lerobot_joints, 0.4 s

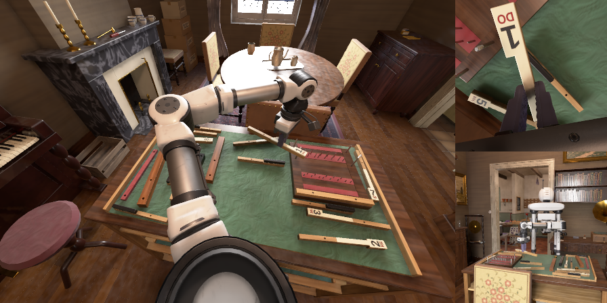R joints -26 101 86 100 78 92 56, 699 -216 137, 0 0 -100, -76 66 0, 12. Torso joints 630. Base. Head -1 47. Camera 249 -2 580, 68 -1 -74, -2 -100 0
{"j1.pos": -25.9, "j2.pos": 101.4, "j3.pos": 86.3, "j4.pos": 100.3, "j5.pos": 78.0, "j6.pos": 91.8, "j7.pos": 56.0, "grip.pos": 11, "t1.pos": 629.6, "forward.pos": 0.0, "left.pos": 0.0, "turn_left.pos": 0.0, "pan.pos": -1.0, "tilt.pos": 47.5}

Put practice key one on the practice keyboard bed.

{"j1.pos": -19.4, "j2.pos": 100.0, "j3.pos": 84.9, "j4.pos": 101.0, "j5.pos": 79.2, "j6.pos": 92.8, "j7.pos": 81.2, "grip.pos": 0, "t1.pos": 629.6, "forward.pos": -0.1, "left.pos": 0.2, "turn_left.pos": 0.0, "pan.pos": -0.9, "tilt.pos": 47.4}
